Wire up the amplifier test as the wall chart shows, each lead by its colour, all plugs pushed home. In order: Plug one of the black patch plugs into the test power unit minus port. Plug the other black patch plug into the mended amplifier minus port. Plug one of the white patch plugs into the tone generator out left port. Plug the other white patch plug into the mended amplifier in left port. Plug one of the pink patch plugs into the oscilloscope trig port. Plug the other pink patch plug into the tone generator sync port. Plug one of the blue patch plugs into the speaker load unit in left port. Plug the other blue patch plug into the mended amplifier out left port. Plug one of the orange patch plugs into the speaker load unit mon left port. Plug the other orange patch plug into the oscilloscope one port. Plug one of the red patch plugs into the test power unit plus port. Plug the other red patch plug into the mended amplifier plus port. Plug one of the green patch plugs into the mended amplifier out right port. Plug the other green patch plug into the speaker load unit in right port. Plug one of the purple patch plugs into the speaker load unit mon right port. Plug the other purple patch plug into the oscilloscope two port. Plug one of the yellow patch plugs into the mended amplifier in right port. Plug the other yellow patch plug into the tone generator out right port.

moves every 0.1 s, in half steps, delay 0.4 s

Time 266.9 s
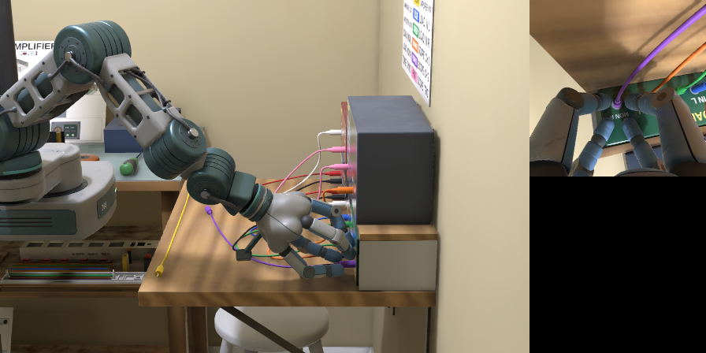C516 R530632599581557512540430559031t500474658i526500658m500524657r477500657e430547609

R469460545484470517500r504500499
R470460551482468518500m500498499
R470462553482466518500
R470466553482466518500
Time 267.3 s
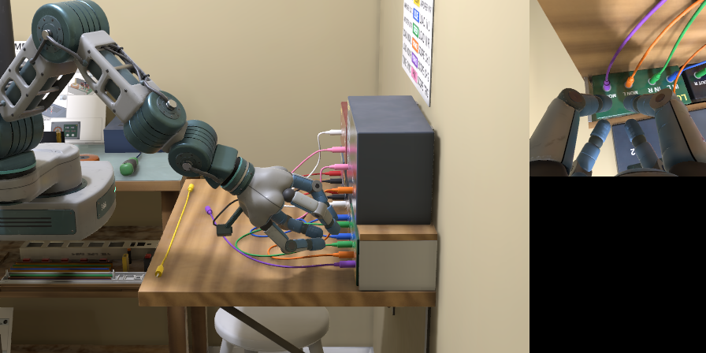C516 R522621602578560515538434564031t500476657i524500658m500526659r473500658e421539612

R470470551482468518500
R470474555484468517500
R467478559490464512500
R463482561496460504500
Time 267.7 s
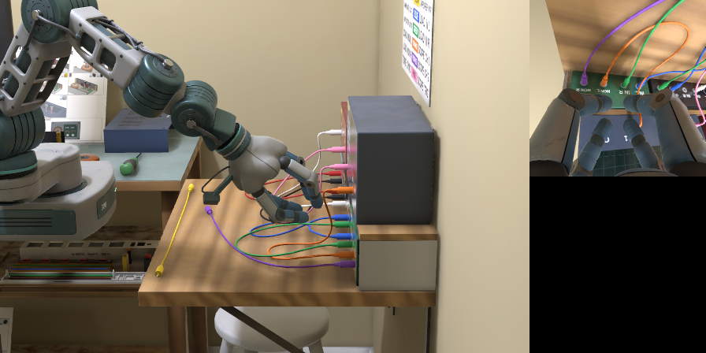C516 R515614613566572523530447579029t500476657i524500658m500524657r476500658e416532618

R460488563499460503500
R459494565501460502500
R460498567501460502500
R459500565500460500500
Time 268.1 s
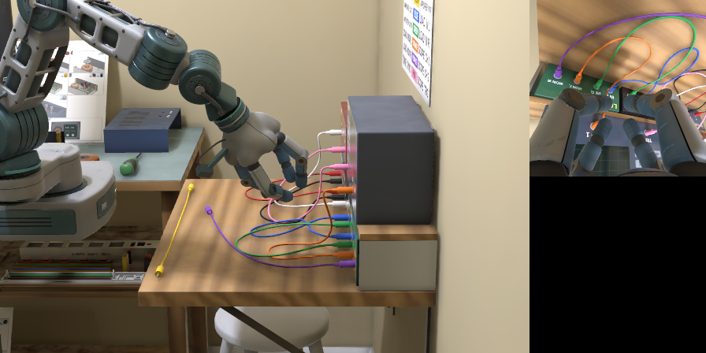C516 R508609625553580530513457589028t500476657i524500658m500524657r476500658e413528623

R460500567500460500500
R460500567501460502500
R461502566501460502500
R461502564502460499500
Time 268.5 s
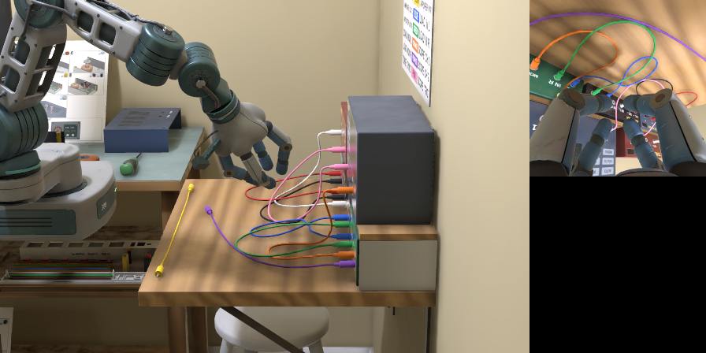C516 R500608637543580542491458590028t500476657i524500658m500524657r476500658e412526624

R461506564502460499500e513510507
R461510564501460502500
R461518564501460502500
R460524567500460500500
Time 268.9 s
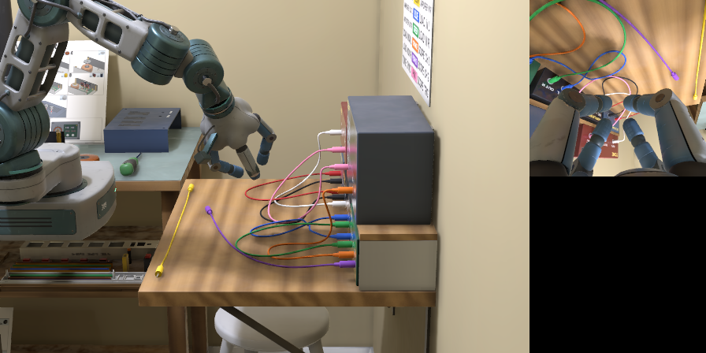C516 R491608653527580553463458583028t500476657i524500658m500524657r476500658e413526626

R460532567500462500500
R458536568500462500500
R461540569500460500500
R462544563501462502500
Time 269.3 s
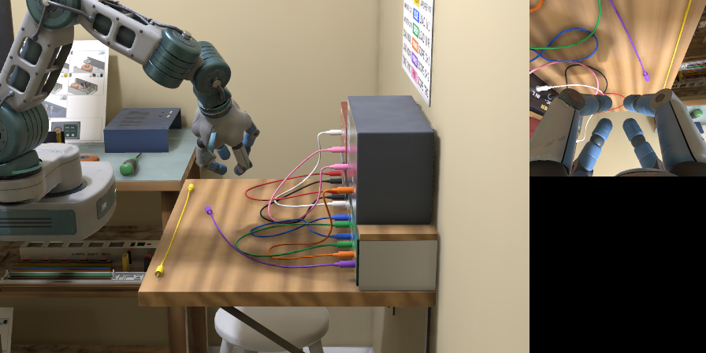C516 R482610667511580559440458568028t500476657i524500658m500524657r476500658e416527629

R470546548501472502500
R482542531500482500500
R490528516
R496512506
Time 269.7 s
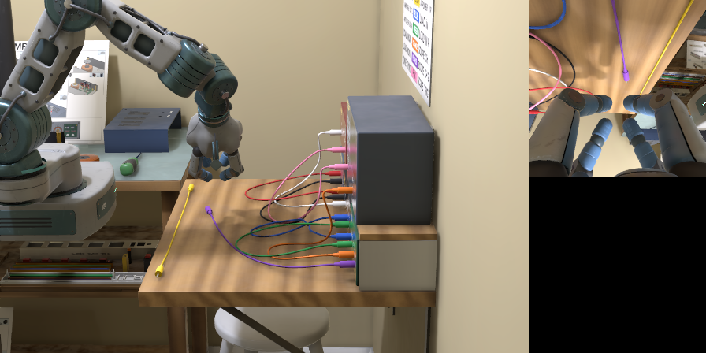C516 R473618682494580560423458548028t500476657i524500658m500524657r476500658e421529633

R500502500500500500500
R500500500
hold
hold
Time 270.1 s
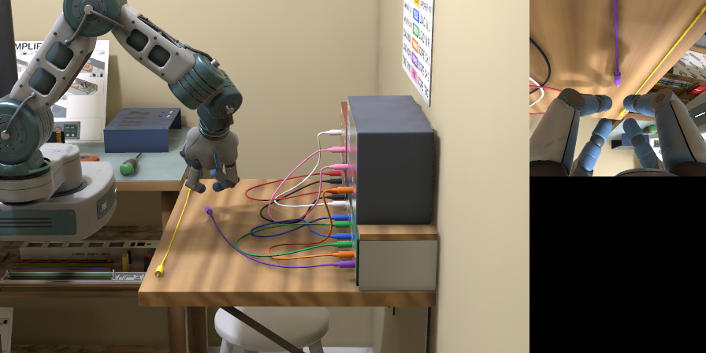C516 R469626688486580559418457539028t500476657i524500658m500524657r476500658e427532636

hold
R500522504
R498544510
R498550510500498500500
R500542504e516522505
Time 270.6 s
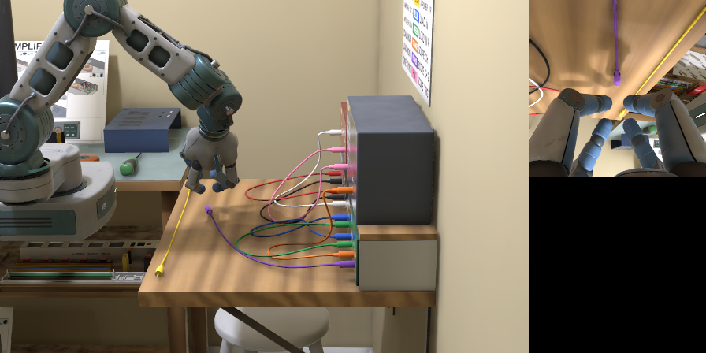C516 R469626688486580559418457539028t500476657i524500658m500524657r476500658e428532636

R501532502e508518503
R500522500
R500516500
R500512500
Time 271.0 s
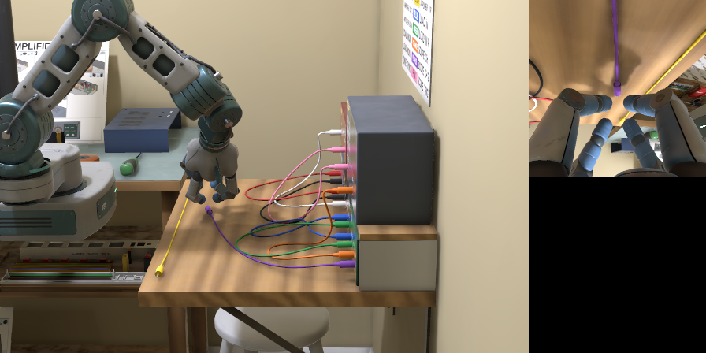C516 R469633689486580559418457538028t500476657i524500658m500524657r476500658e431534637

R500510500
R500512500
Rt500503501i497500501m500496500r506500500
hold
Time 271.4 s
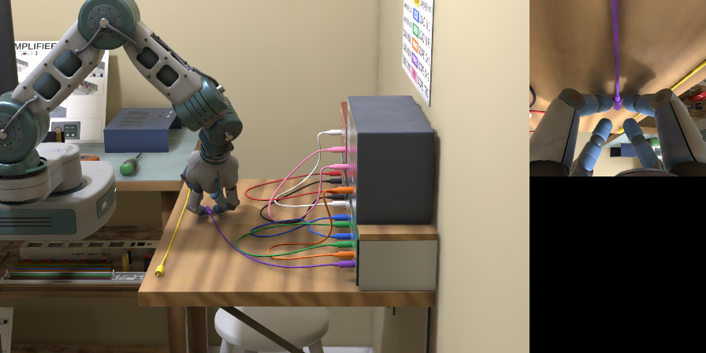C516 R469639689486580559418457538028t500477657i523500657m500524657r476500658e433538638

Ri501500501m500495500
Rt500496501i504500501m500495500r504500500
Rt500503498i494500497m500493497r508500496
Rt500512494i480500490m500481489r521500488
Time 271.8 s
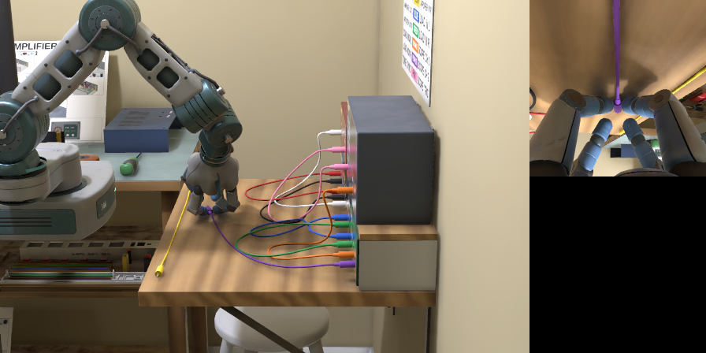C516 R469639689486580559418458538024t500480656i519500656m500523657r477500658e433538638

Rt500520489i469500481m500471480r531500479
Rt500520488i468500479m500473481r527500480
Ri470500480m500477484r523500483
Rt500517490i474500482m500478485r521500485
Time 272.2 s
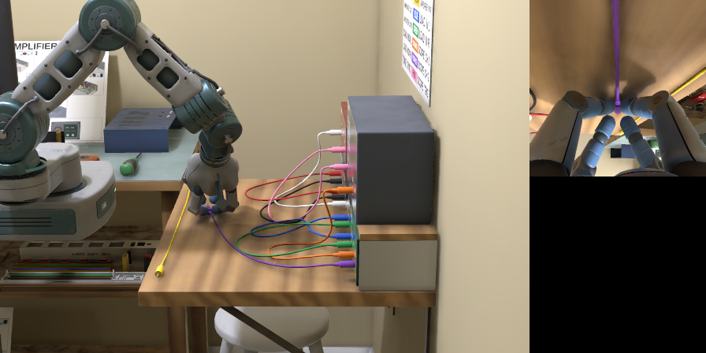C516 R469639689486580559418458538016t500482656i518500656m500517657r483500657e433538638

Rt500518489i471500479m500476482r523500482
Rt500520488i470500477m500474480r525500480
Ri469500477r526500480
hold
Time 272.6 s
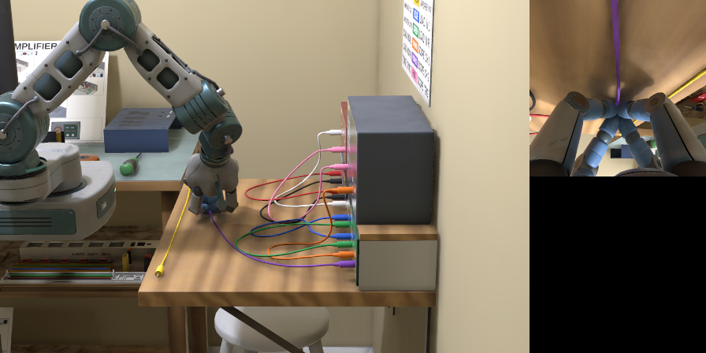C516 R469640689486580559418458538005t500486654i512500654m500510653r492500652e433538638

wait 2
R499502503
R499494503
R499484503
R498476501t500518490i472500480m500476483r523500483
R500470500t500513493i479500486m500484489r516500489
R500466500t500507496i487500492m500491495r508500495
R500464500t500507497i488500493m500493496r507500496
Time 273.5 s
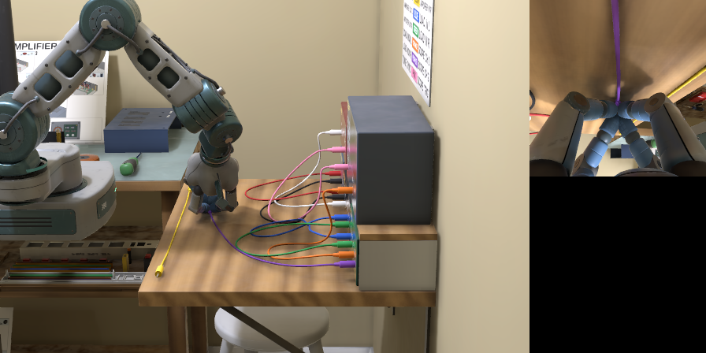C516 R469639690486580559418457538005t500486654i512500654m500510652r493500652e433538638

R500474500t500507497
R500484500
hold
hold
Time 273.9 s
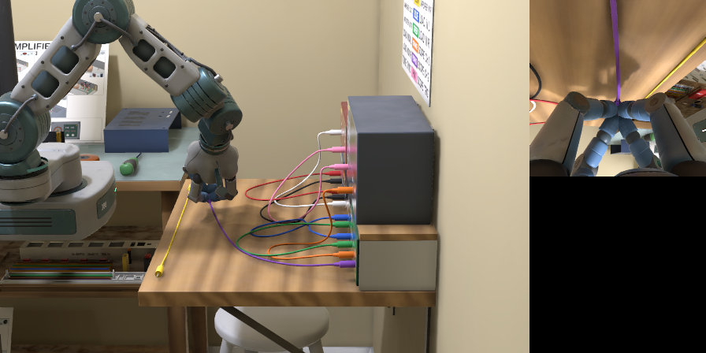C516 R469632690486580559418457538006t500486654i513500655m500511653r492500653e431535638

hold
hold
hold
hold
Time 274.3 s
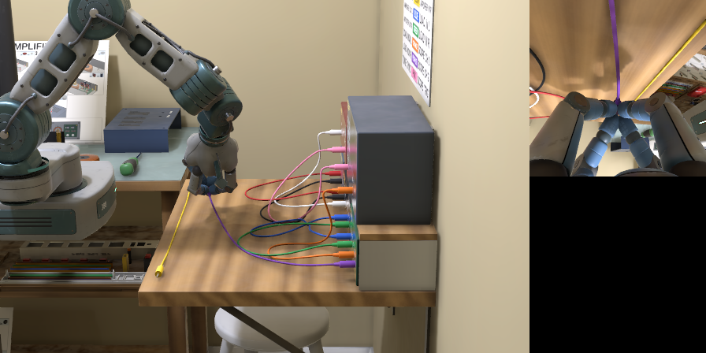C516 R469629689486580559418457538006t500486655i513500655m500511653r491500653e429533637

hold
hold
hold
hold
hold
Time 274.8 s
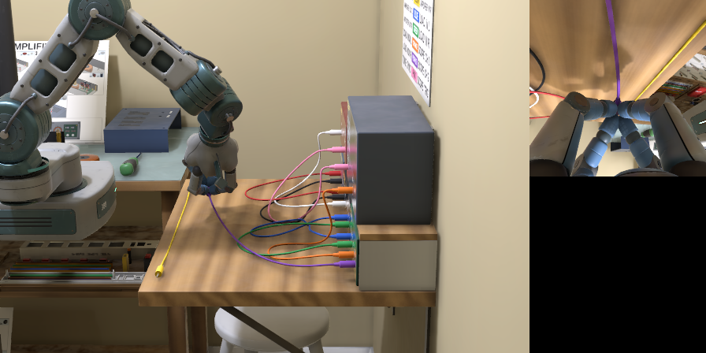C516 R469629690486580559418457538006t500486655i513500655m500511653r491500653e429533637

hold
hold
hold
R504472494500502500500
R509446487500506500500
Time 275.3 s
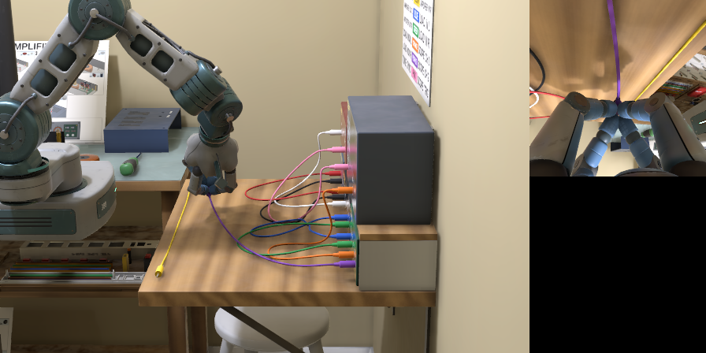C516 R469629690486580559418457538006t500486655i513500654m500511653r491500653e429533637

R517438471498518501500
R525446456498530501500t500510495i484500491m500488493r512500493
R530454447497536499500t500509495i485500491m500489493r511500493
R533458441497538499500t500507496i488500493m500491495r508500495
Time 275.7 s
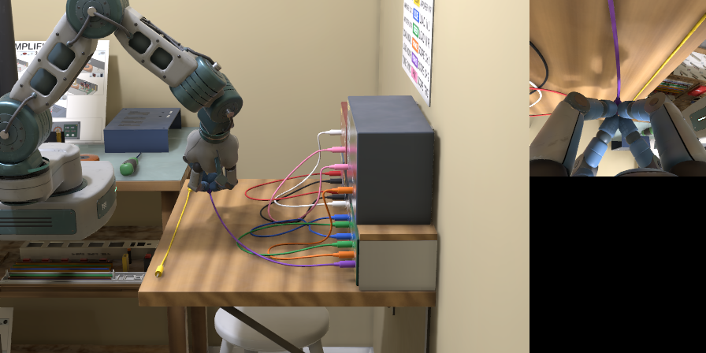C516 R470626689487580559418457539006t500486655i513500654m500511653r491500653e428533637

R537464439498540501500
R539470438498540501500t500509496i486500492m500490494r510500494
R537476439498540501500t500508496i487500493m500491495r509500495
R534482443496538502500t500510495i484500491m500488493r512500493
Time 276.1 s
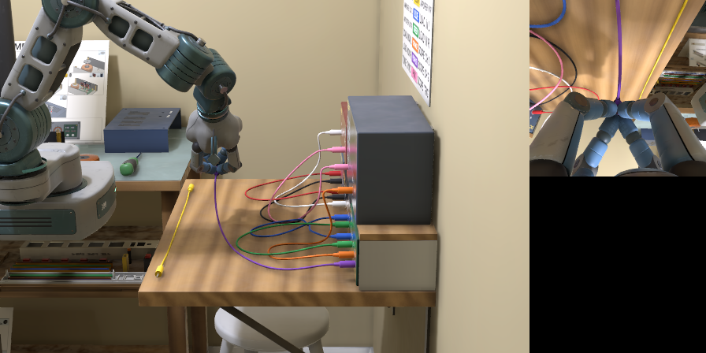C516 R475615679500581559429459557006t500485655i513500655m500511653r492500653e420528634

R534490443496538502500t500509496i486500492m500489494r510500494
R534496443498538501500t500511494i482500489m500486491r514500491
R536498442498540501500i483500489m500487492r512500492
R536498442496540502500t500507496i488500493m500491495r508500495e487504496
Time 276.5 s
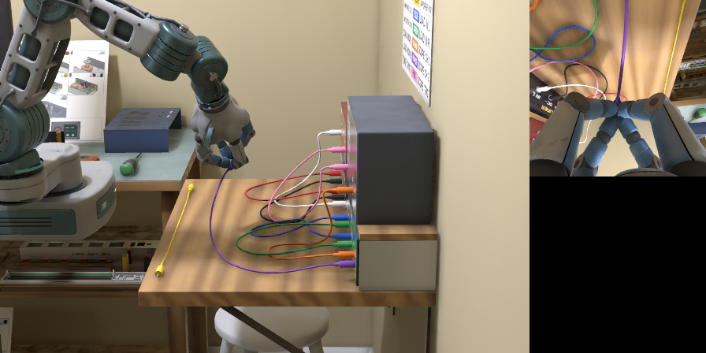C516 R483608666516582555449459575007t500485655i513500655m500511653r492500653e413525631

R536500442496540502500t500509495i486500491m500490494r510500494
R536500442498538501500t500511493i482500488m500486491r513500491
R538500441498538501500t500514492i478500486m500482489r517500489
R536500442496540502500t500509495i485500491m500489494r510500494
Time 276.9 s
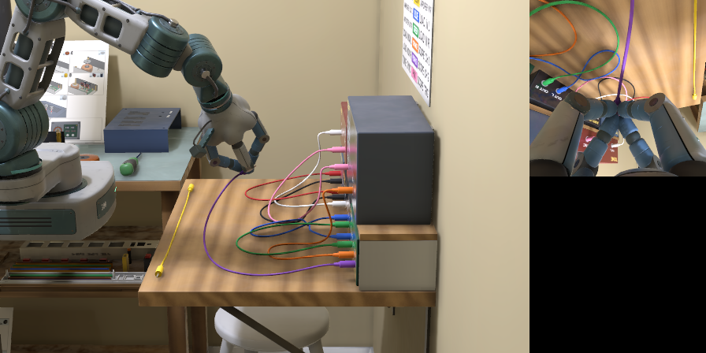C516 R491608653529583548473460587006t500485655i513500655m500511653r492500653e410524629

R535498445496540500500m500490494
R537498444496540500500t500512494i482500489m500486492r513500492
R538498441498540501500t500514492i478500485m500482488r517500488
R538496441499540503500t500517490i475500482m500479485r520500485
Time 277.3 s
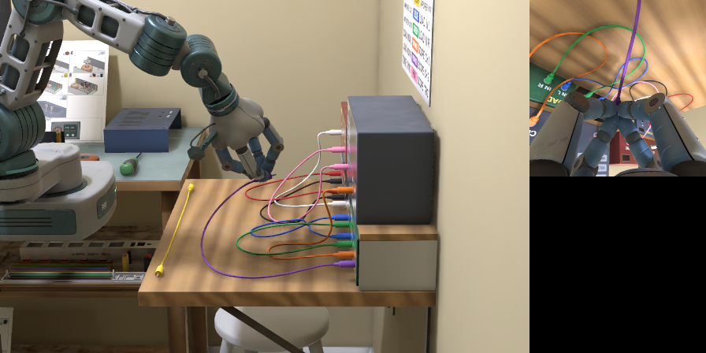C516 R499608640540584536499461592006t500485655i513500655m500510653r492500652e410525628

R537494444499538503500t500516491i476500484m500480487r519500487
R537494444496538502500t500517490i475500483m500479486r520500486
R538494445496540502500t500519488i472500479m500476483r523500483
R539496449499538503500t500521487i469500476m500473480r526500480
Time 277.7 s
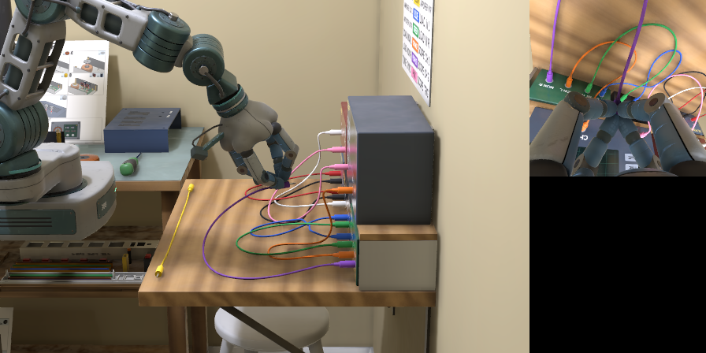C516 R506607628548585522526462589006t500485655i513500655m500510653r492500652e411525628

R543502461499530503500
R544506471498520501500t500519488i472500479m500476482r522500483
R543508483497510499500t500520487i470500478m500475481r523500482
R538510490t500519488i472500479m500476482r522500483
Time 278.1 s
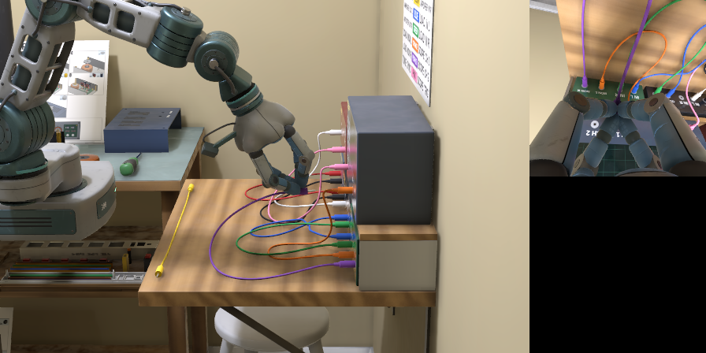C516 R514606615550586507551464578006t500485655i512500655m500510653r493500652e415526628

R525508496t500514492i479500486m500483489r515500489
R512504501t500509496i487500492m500491495r508500495
Rt500508496i488500493m500492495r507500496
Rm500492495r507500496
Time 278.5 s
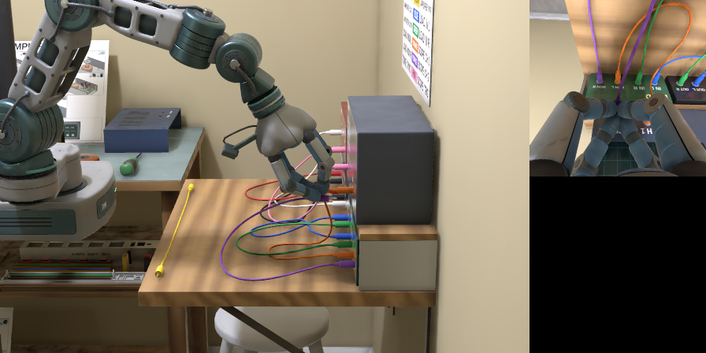C516 R523607610550587501560465571006t500485655i512500655m500510653r493500652e424528627

hold
hold
R508500498500496500500
R515500499500492500500
R516500501500492500500
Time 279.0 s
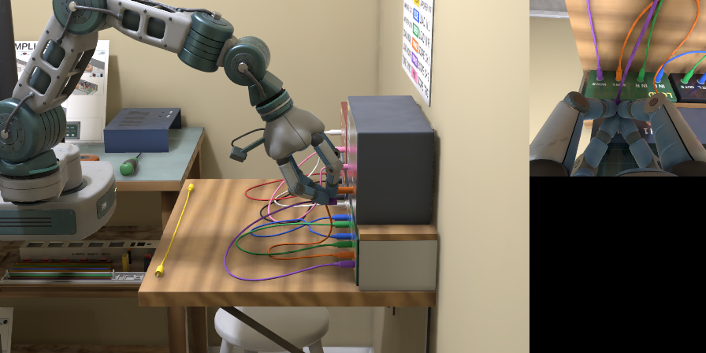C516 R526608609550587500560465572007t500485655i513500655m500511653r492500653e427529626

R512500501
R509500500e507510496
R509500500
R509498500
R509500500
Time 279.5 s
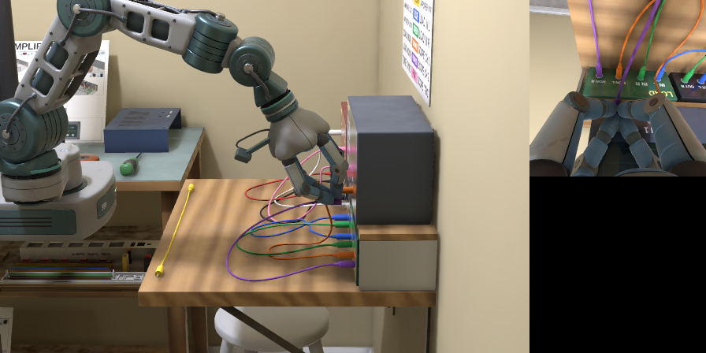C516 R528608609550587502557465574007t500485655i513500655m500511653r492500653e429530625

R509500500
R509498500
Rt500510495i484500490m500487493r512500493
Rt500513493i480500487m500483490r515500490
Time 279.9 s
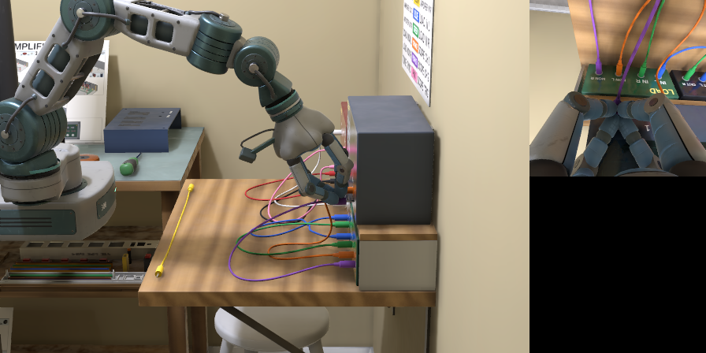C516 R530608609550587503557465574007t500485655i513500655m500511653r492500653e430532625

Rt500515491i476500484m500480487r518500487
Rt500518489i473500481m500477484r521500484
Rt500520487i470500477m500474480r524500481
R506498499501500497500t500521487i468500476m500473479r525500480
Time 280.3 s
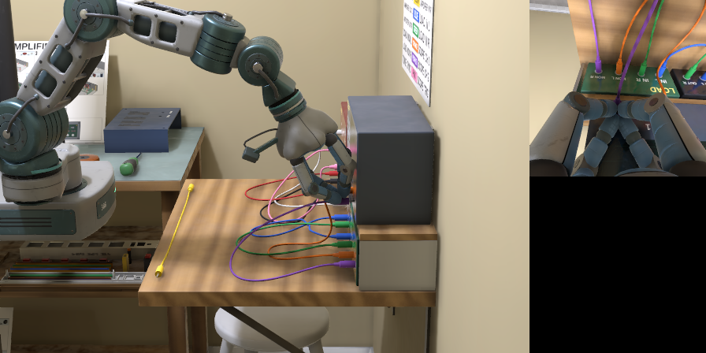C516 R531608609550587503557465574007t500485655i513500655m500511653r492500653e432532625

R511496499500500496500
R513496500500500487500
R512496501498500474500
R512496501498500465500
R514494502500500460500
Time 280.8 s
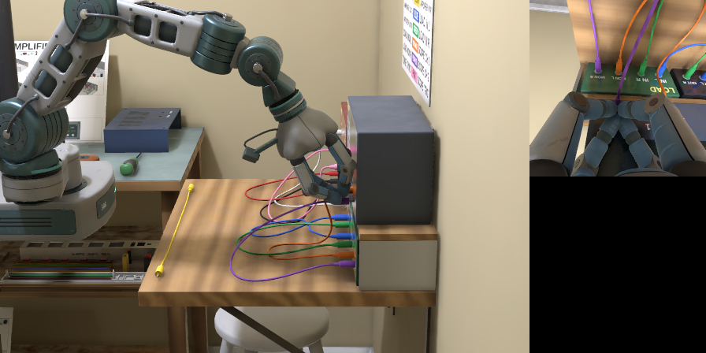C516 R531608609550587503557464574006t500485655i513500655m500510653r493500652e432532625

R519496502499500458500
R521498501497500459500
R522496500499500467500
hold
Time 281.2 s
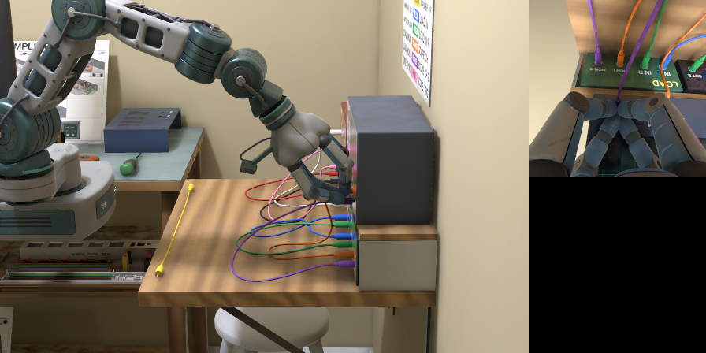C516 R532608609561579502552458574006t500485655i513500655m500510653r493500652e427532625

hold
hold
R513498500t500519489i471500479m500476483r521500484
R506500499t500508495i485500490m500490493r507500494
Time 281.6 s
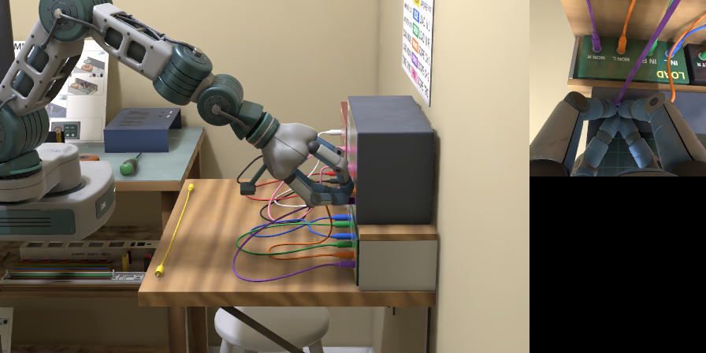C516 R533608609579561502540446574006t500485655i513500655m500510653r494500652e422532624

R504500498t500496501i504500500m500507502r490500503
R502500499t500491503i511500503m500513505r483500506
R498502501t500490503i512500503
R494500501t500490503i513500504m500512505r488500505
R491488500499500498500t500496501m500511504r488500504
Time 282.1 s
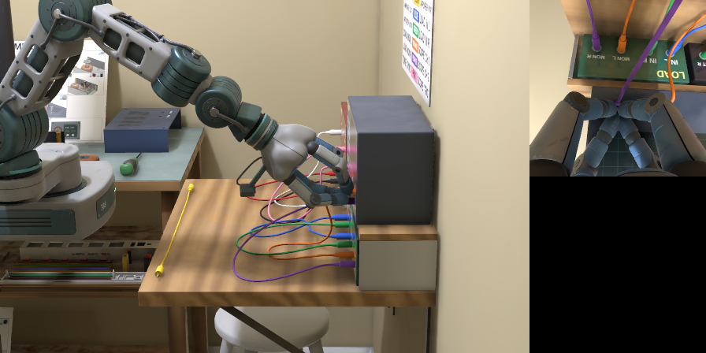C516 R533608609580560502539446574006t500485655i513500655m500510653r493500652e422532624

R483474502t500501500i501500501m500510503r489500504
R465460502i498500499m500508502r490500503
R449456501501502502500i497500499m500501500r497500501
R447464502503512510500m500497499r502500499
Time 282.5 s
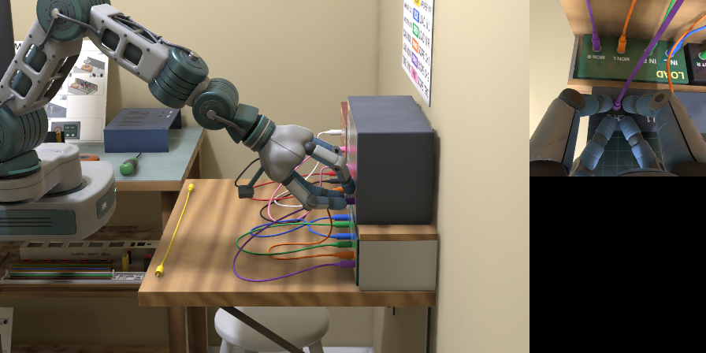C516 R532608609580559502539445574024t500475658i524500657m500519656r483500655e421532624

R454480503504524518500r504500499
R458490505506530521500
R457496504507532523500
R454496503505532524500m500499500
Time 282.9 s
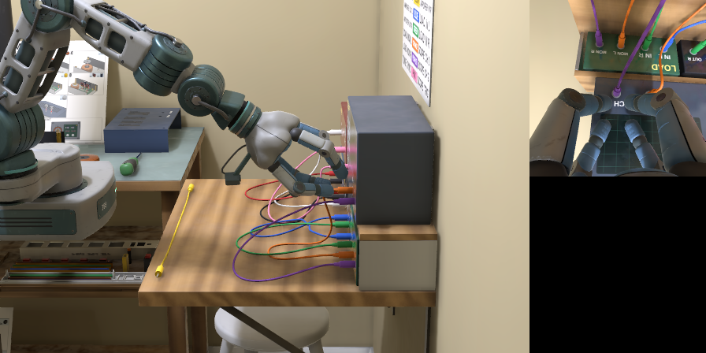C516 R525601609581559501539445574033t500476658i525500658m500528659r472500659e412527626

R455498504505532524500
R454496503505534520500
R452498502504534513500
R448500504502536508500
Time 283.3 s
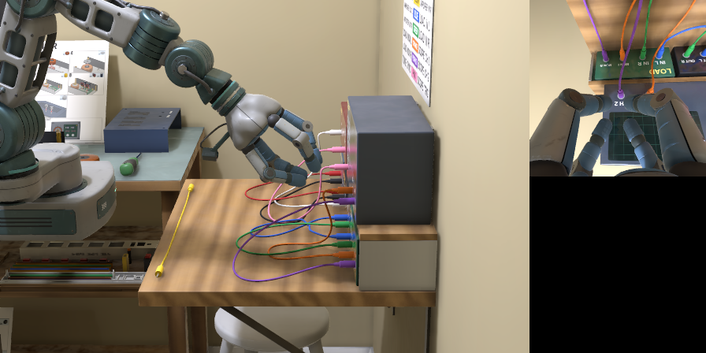C516 R515598610571570489559449562029t500476658i524500657m500525658r476500658e405523632

R444500504500538504500
R442500504499540503500
R442500504501540502500
R444502504501540502500e484502513
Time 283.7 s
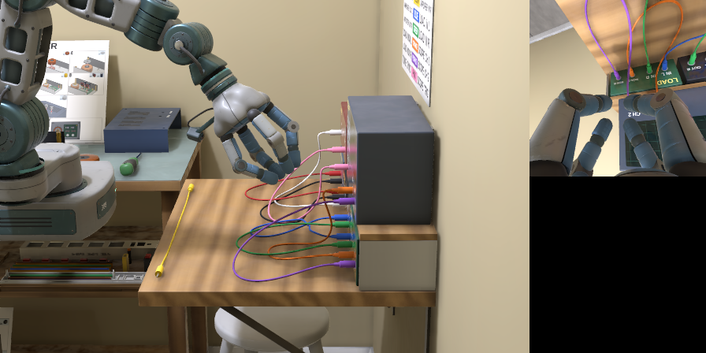C516 R505598610557579477578456544029t500476658i524500657m500524658r476500658e401520636

R443502502498540501500
R443504502498540501500
R448506504501538502500
R450510503501538502500
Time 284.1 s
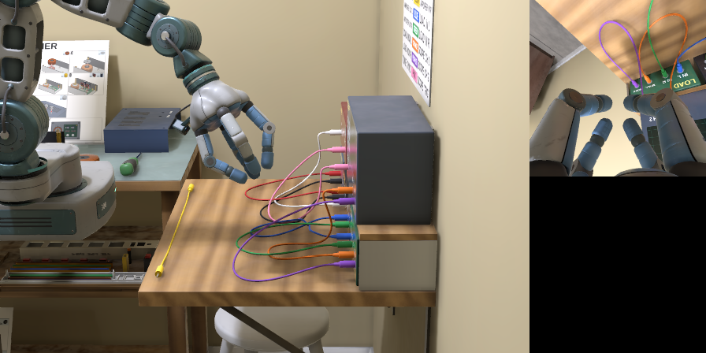C516 R493597611548580463588457521029t500476658i524500657m500524658r476500658e396519638

R448516504498540501500
R445526503498540501500
R441538503501540502500
R438554502501540502500
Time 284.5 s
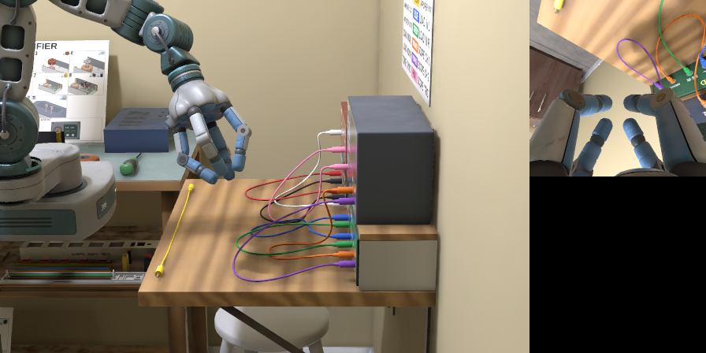C516 R481598611536580452590457495029t500476658i524500657m500524658r476500658e394519640

R438568502501538502500
R443574502500538500500
R446574500500536500500
R462566501501526502500
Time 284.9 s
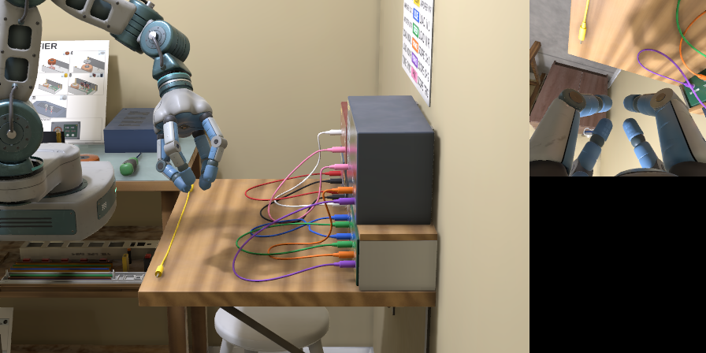C516 R468603611521580443585457470029t500476658i524500657m500524658r476500658e396520642

R479554502501514502500
R489532501501506502500
R496514500
R500504500502500499500
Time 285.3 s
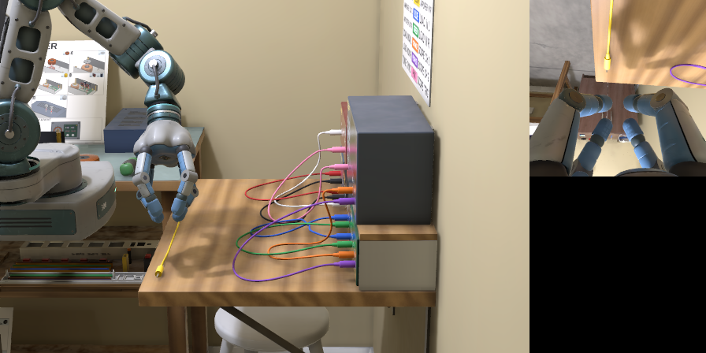C516 R456618612504580440574457448029t500476658i524500657m500524658r476500658e402522646

R500500500
hold
hold
hold
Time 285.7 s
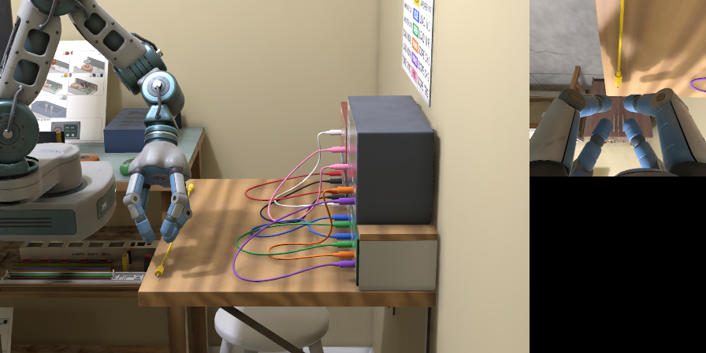C516 R452626612499580440570457443029t500476658i524500657m500524658r476500658e407524648

R503522492500502500500
R504544485500504500500
R502550486500504500500
R499542494500502500500
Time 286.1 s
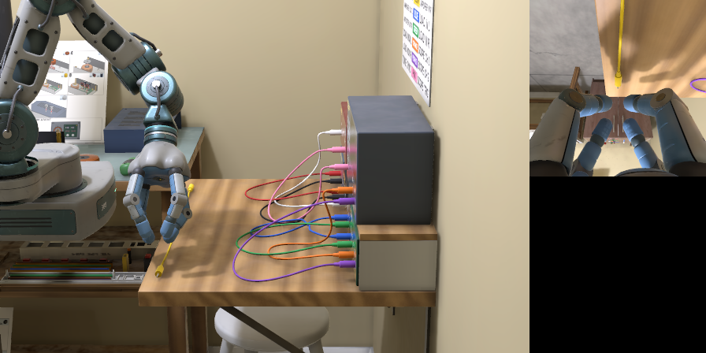C516 R452626612500580440570457443029t500476658i524500657m500524658r476500658e406524648

R498532496
R500524500
R500516500
R500510500
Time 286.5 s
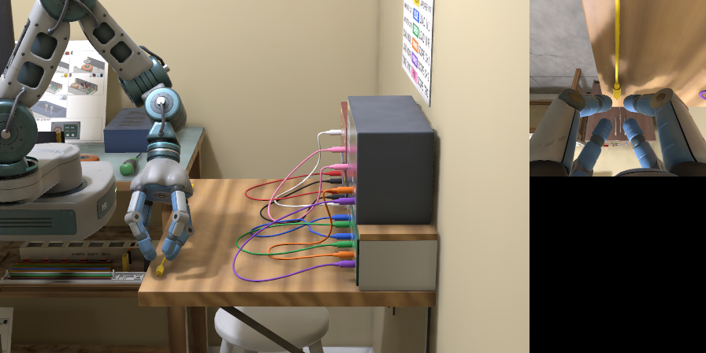C516 R453634609498580440569457441029t500476658i524500657m500524658r476500658e412527648

R500510500
R500512500
Rt500503501i498500501m500495500r505500500
hold
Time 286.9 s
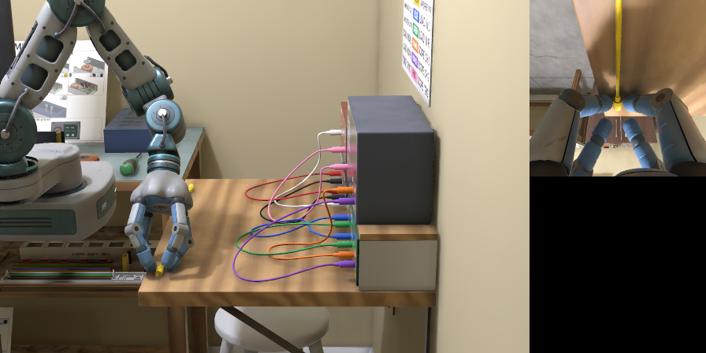C516 R453639609498580440569457441028t500477657i523500657m500524658r476500658e416529649

Rt500502502i499500502m500494500r505500500
Rt500498501i502500501m500498499r501500499
Rt500507496i488500494m500485492r514500492
Rt500515490i476500485m500474483r526500483
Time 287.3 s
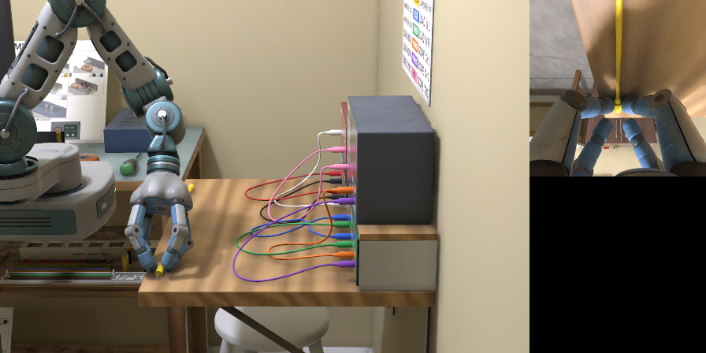C516 R453639609498580440569457441021t500482656i519500656m500522658r478500658e417529649

Rt500518489i473500483m500472482r528500482
Rt500518489i472500482r522500485
Rt500519488i470500479m500476482r525500482
Rt500519488i470500478m500475481r526500481
